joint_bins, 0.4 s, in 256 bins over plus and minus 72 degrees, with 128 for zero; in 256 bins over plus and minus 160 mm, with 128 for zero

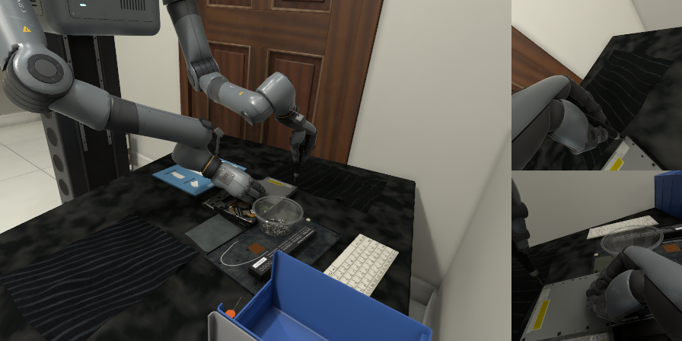R joints 36 12 -81 74 150 44 -26, 473 162 533, 25 74 -63, 95 -32 1, 0, tips 17 38 122, 24 50 125, 6 44 71, -13 40 63. L joints 12 11 -23 85 -24 -100 94, 528 273 622, -6 5 -100, -28 -96 -3, 7, tips 17 -34 123, 24 -57 124, 6 -59 124, -14 -43 56. Torso joints 526. Base. Camera 883 -468 960, -50 74 -44, 81 59 7

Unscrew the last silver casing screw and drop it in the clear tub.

128 128 128 128 128 128 128 0 128 128 128 128 128 128 128 128 128 128 128 128 123 134 126 138 131 136 112 0 128 128 128 128 128 128 128 128 128 128 128 128 128 128 128 128
